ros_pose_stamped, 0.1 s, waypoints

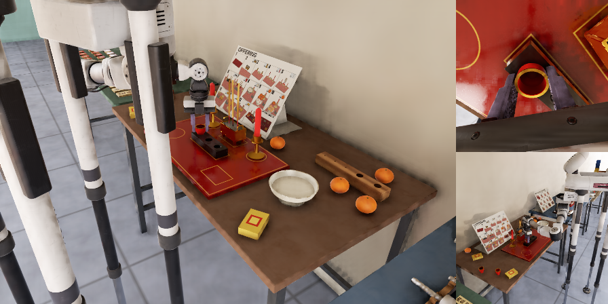R 553 117 65, 1 0 -100, 64 -77 0, 38. Base. Camera -311 -653 631, 69 52 -50, 60 -80 1
pose: {position: {x: 0.5526, y: 0.1175, z: 0.0653}, orientation: {x: -0.940, y: -0.340, z: -0.003, w: 0.001}}
gripper: {position: 0.0384}
base: {forward: 0.0000, left: 0.0000, turn_left: 0.000}

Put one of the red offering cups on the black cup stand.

pose: {position: {x: 0.5528, y: 0.1175, z: 0.0653}, orientation: {x: -0.939, y: -0.345, z: -0.004, w: 0.000}}
gripper: {position: 0.0524}
base: {forward: 0.0005, left: 0.0001, turn_left: 0.000}
